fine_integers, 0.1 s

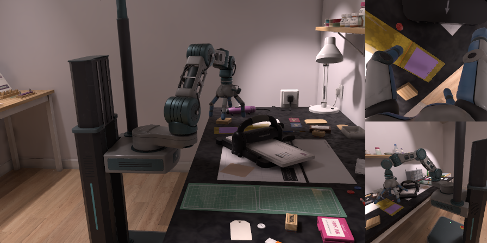R 379 378 97, 0 1 -100, -99 13 0, 147, tips 0 -82 158, 124 0 138, 0 83 158, -123 0 138. Base. Camera 418 -1303 534, -15 95 -27, 99 15 -5
37885,37802,9662,-20698,23519,163,14668,0,-8232,15779,12414,0,13803,0,8336,15786,-12344,0,13811,0,0,0

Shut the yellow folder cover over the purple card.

39979,34100,11451,-17147,26304,99,13778,0,-7832,15779,12429,0,13830,0,8036,15786,-12381,0,13778,-3,0,1
